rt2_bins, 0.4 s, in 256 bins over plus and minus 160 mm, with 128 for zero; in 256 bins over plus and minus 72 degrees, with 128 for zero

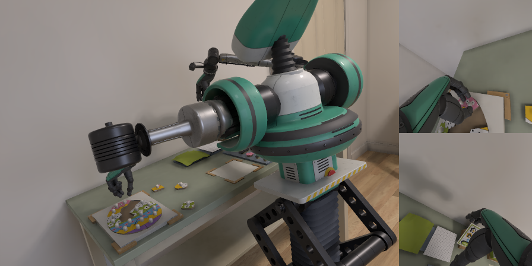R 604 -47 1122, 0 0 -100, 100 0 0, 96, tips 15 -12 123, 21 106 124, 4 106 125, -13 107 122, -28 104 102. L 416 460 905, 0 0 -100, -67 -75 0, 17, tips 15 -31 124, 23 -63 125, 6 -63 125, -10 -40 66, -22 -40 58. Base. Camera -553 618 1354, 85 -44 -28, -50 -85 -17

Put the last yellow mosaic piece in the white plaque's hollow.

0 128 128 128 128 128 128 0 128 128 128 128 128 128 128 128 128 128 128 128 128 128 128 141 72 138 128 128 65 209 128 128 128 128 128 128 128 128 128 128 128 128 128 129 129 128 128 128
